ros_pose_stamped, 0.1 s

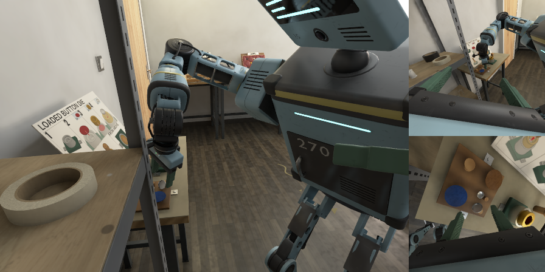R 458 -331 64, 4 -33 -94, 16 -93 34, 62. L 406 145 314, 20 -96 -17, -90 -12 -42, 110. Base. Camera 682 225 449, -53 -75 -40, -80 59 -5
right_pose: {position: {x: 0.4576, y: -0.3313, z: 0.0638}, orientation: {x: 0.982, y: 0.082, z: 0.007, w: 0.171}}
right_gripper: {position: 0.0620}
left_pose: {position: {x: 0.4065, y: 0.1452, z: 0.3138}, orientation: {x: 0.474, y: -0.598, z: 0.578, w: 0.288}}
left_gripper: {position: 0.1100}
base: {forward: 0.0000, left: 0.0000, turn_left: 0.000}

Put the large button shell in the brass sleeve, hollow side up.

right_pose: {position: {x: 0.4593, y: -0.3273, z: 0.0625}, orientation: {x: 0.981, y: 0.090, z: 0.003, w: 0.171}}
left_pose: {position: {x: 0.4063, y: 0.1450, z: 0.3138}, orientation: {x: 0.474, y: -0.598, z: 0.578, w: 0.288}}
